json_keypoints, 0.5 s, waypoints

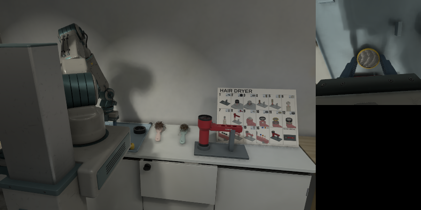R 523 129 26, 0 1 -100, 2 -100 -1, 56. Base. Camera -568 -400 557, 93 20 -31, 21 -98 -2
{"arm": {"points": [522.8, 128.3, 145.7, 522.4, 167.2, 25.9, 524.3, 90.8, 25.4]}, "base": [0.0, 0.0, 0.000]}

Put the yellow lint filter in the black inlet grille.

{"arm": {"points": [496.7, -40.3, 238.9, 496.3, -3.9, 119.2, 498.0, -75.4, 118.7]}}
